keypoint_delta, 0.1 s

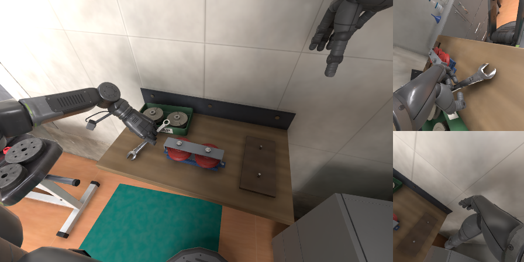R 249 152 342, 0 100 0, 24 0 97, 96, tips 15 -12 123, 21 106 124, 4 106 125, -13 107 122, -28 104 102. L -197 517 434, 15 96 22, -80 -1 60, 13, tips 17 -27 106, 18 -67 107, 6 -44 74, -10 -40 66, -21 -39 60. Base. Head 14 46. Camera 1415, -1 73 68, 100 2 0

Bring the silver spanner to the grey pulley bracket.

R500500500 L500501500498500501504500493t500501500i500500500m500500500r500500500l500500500 B500500500
